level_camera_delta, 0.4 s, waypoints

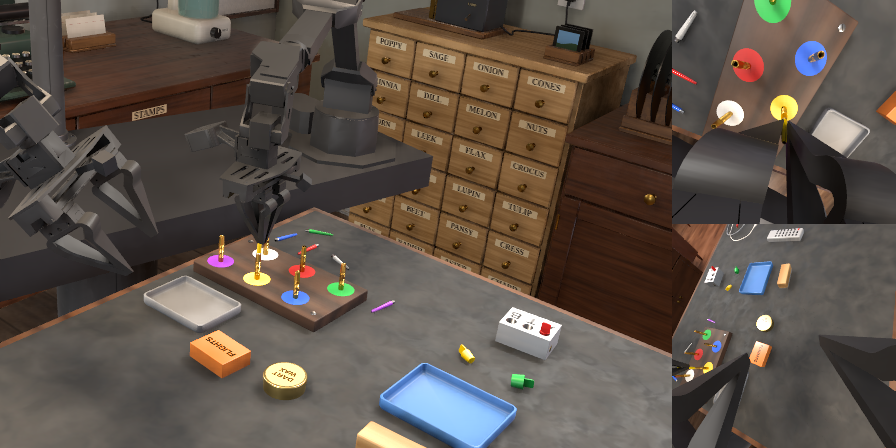R -163 394 748, 64 77 1, -17 15 -97, 66. L -53 510 1034, 0 100 0, -42 0 -91, 4. Camera 597, 4 42 90, 100 -10 0

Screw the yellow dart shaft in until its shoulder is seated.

R500500500500500500500 L500500500500598500496
